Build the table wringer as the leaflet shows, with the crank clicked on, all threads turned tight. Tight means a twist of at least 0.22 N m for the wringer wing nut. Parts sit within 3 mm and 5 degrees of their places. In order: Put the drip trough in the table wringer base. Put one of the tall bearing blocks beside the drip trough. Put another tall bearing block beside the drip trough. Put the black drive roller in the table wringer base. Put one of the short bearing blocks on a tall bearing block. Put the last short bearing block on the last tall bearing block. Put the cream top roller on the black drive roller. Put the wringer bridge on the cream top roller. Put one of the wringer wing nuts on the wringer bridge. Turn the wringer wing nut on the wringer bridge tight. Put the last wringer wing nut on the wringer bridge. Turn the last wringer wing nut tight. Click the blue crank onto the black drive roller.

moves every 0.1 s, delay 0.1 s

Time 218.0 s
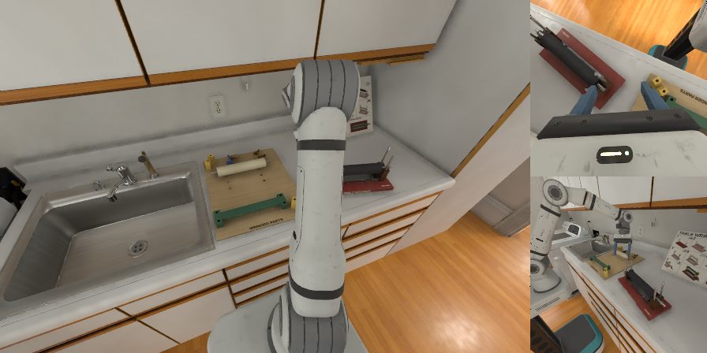C544 R540618397541584465433501425077e516533332

R440512490501536501500
R439513495500537500500
R438512499500538500500
R438513504500539501500
R439512508501541501500
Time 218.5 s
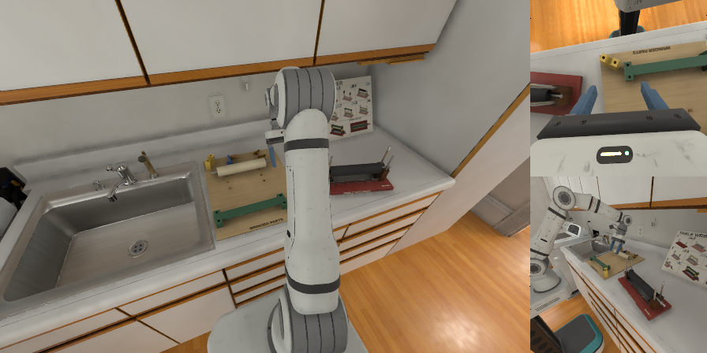C544 R509623393513585448402501479077e510538338

R440513513501542500500
R441512518501543500500
R443512523501543500500
R446512528501543500500
R449512532501542500500
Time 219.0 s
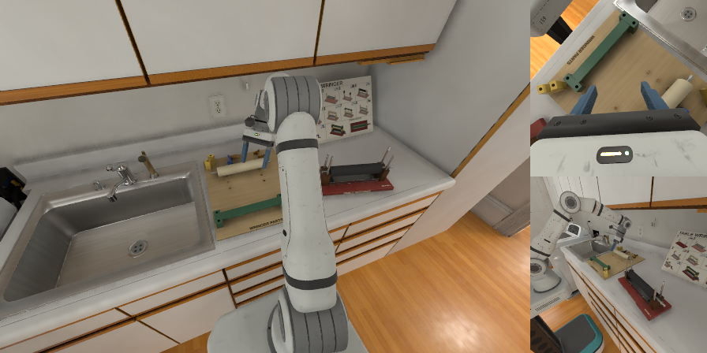C544 R479629400476585454412501548077e506543342

R451512536501542499500
R453511539501543499500
R455510542502543499500
R456509542502540499500
R455508540501536500500
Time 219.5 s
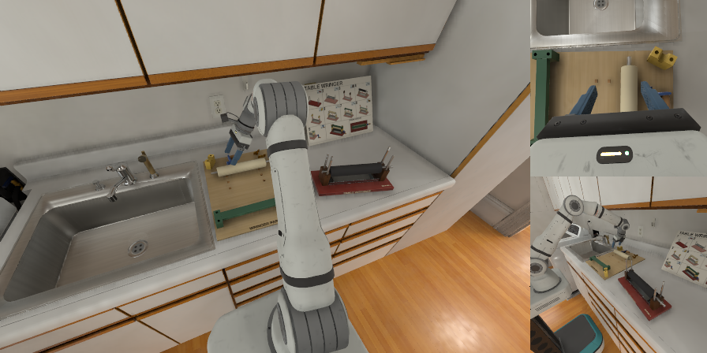C544 R454634418453586482467501594077e500546345

R452506534501530500500
R453504528501523500500
R460501519501515499500
R471501513501509500500
R485501506501505500500
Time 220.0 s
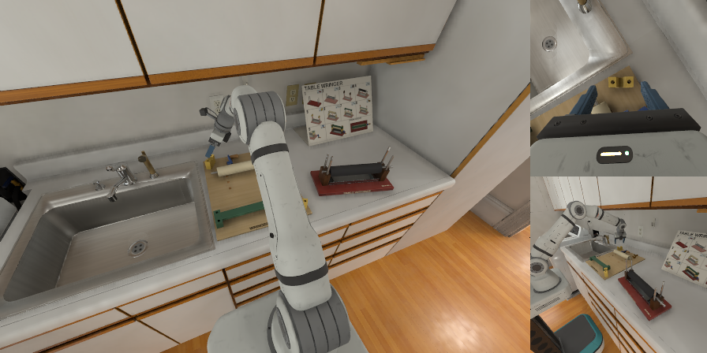C544 R432635433451587506512501599077e490553348

hold
hold
hold
hold
hold
R501511499
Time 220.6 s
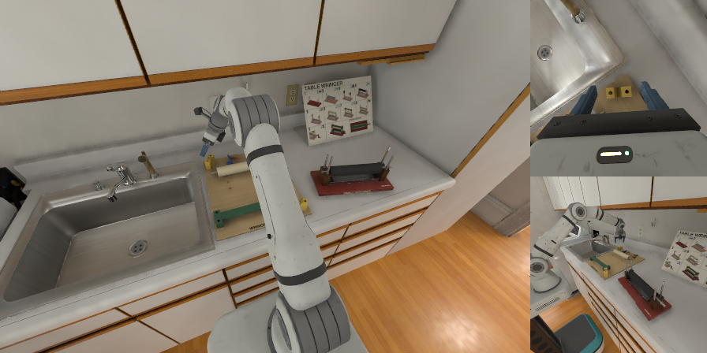C544 R428636435451587508517500599077e488554348

R501523498
R501534499
R500535499
R500530499
R500521499500499500460
